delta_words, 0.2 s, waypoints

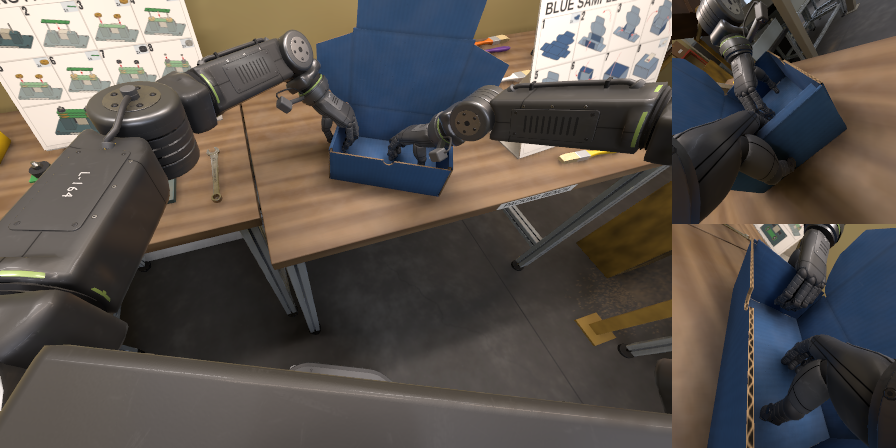R 157 452 453, 0 100 0, -68 0 74, 59, tips 12 3 105, 17 75 105, 3 75 105, -10 76 102, -23 76 91. L 6 434 498, 0 100 0, -98 0 21, 8, tips 13 -33 102, 19 -53 105, 4 -54 104, -10 -56 102, -23 -53 92. Base. Head 6 57. Camera 466, 0 84 54, 100 0 0

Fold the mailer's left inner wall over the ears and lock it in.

R right 3 down 13 near 1 tipaway 0 close 1t501501499i500499500m500500501r500500500l500501499 L right 1 down 3 away 1 tipaway 0 close 8t503476488i498518492m501509496r500503499l500502499 B500500500
